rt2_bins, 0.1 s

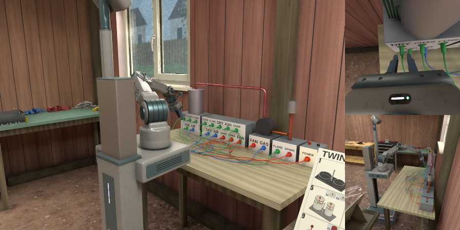R 677 389 129, 51 -6 -86, -12 -99 0, 25. Base. Camera -765 -890 522, 71 67 -19, 68 -73 -2

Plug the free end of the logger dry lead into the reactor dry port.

0 117 126 136 128 128 128 198 128 128 128
